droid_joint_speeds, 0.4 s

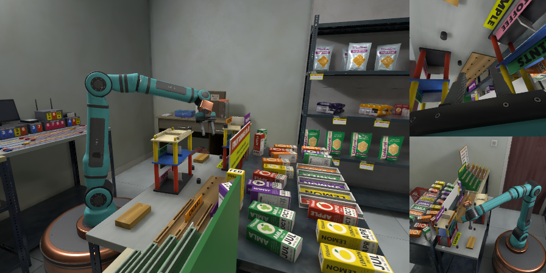R joints -75 1 102 -36 82 100, 339 538 186, 56 -18 -81, 31 95 0, 46. Base. Camera 1304 -169 458, -79 56 -24, 57 82 1

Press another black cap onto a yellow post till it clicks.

[-0.16, 0.34, -0.15, 0.04, 0.03, 0.36, 0.59, 0.000, 0.000, 0.000]
